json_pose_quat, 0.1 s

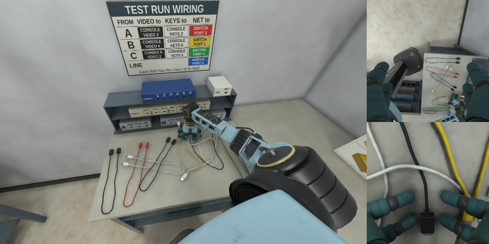R 494 -394 -7, -3 2 -100, 61 79 0, 31, tips 19 -23 109, 19 23 109, -19 24 109, -19 -23 109. L 500 278 574, 0 0 -100, 91 -43 0, 112, tips 19 66 131, 19 -66 131, -19 -66 131, -19 66 131. Base. Head -38 45. Camera 117 -50 648, 56 -44 -71, -62 -79 0
{"right": {"position": [0.494, -0.394, -0.007], "rotation": [0.015, -0.325, -0.946, -0.005], "gripper": 0.031, "thumb": [0.019, -0.023, 0.109], "index": [0.019, 0.023, 0.109], "middle": [-0.019, 0.024, 0.109], "ring": [-0.019, -0.023, 0.109]}, "left": {"position": [0.500, 0.278, 0.574], "rotation": [0.002, 0.844, 0.536, -0.001], "gripper": 0.112, "thumb": [0.019, 0.066, 0.131], "index": [0.019, -0.066, 0.131], "middle": [-0.019, -0.066, 0.131], "ring": [-0.019, 0.066, 0.131]}, "base": [0.000, 0.000, 0.000], "head": [-0.664, 0.785]}

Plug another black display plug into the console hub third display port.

{"right": {"position": [0.494, -0.395, -0.011], "rotation": [0.020, -0.322, -0.947, -0.006], "gripper": 0.021, "thumb": [0.019, -0.018, 0.109], "index": [0.019, 0.018, 0.109], "middle": [-0.019, 0.019, 0.110], "ring": [-0.019, -0.018, 0.110]}, "left": {"position": [0.500, 0.277, 0.574]}}
